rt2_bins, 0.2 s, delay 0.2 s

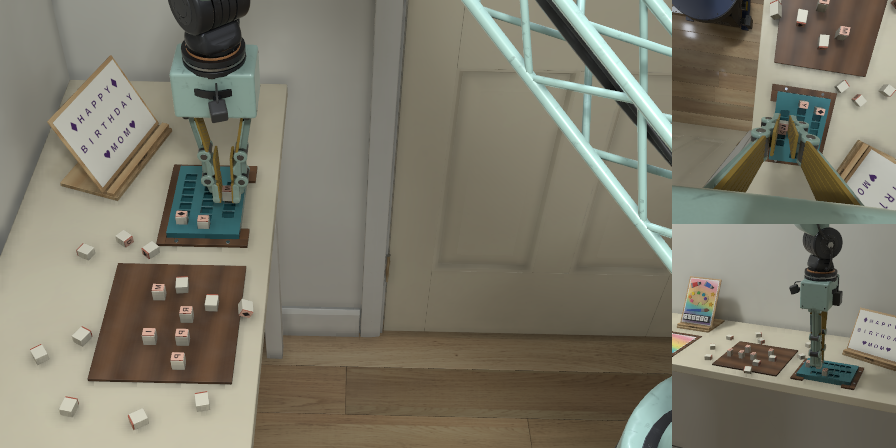R 590 -645 69, 0 1 -100, 100 1 0, 17. Base. Camera 406 424 1035, 1 -71 -70, -100 -2 1

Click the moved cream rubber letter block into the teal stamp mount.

0 128 128 124 128 128 128 241 128 128 128
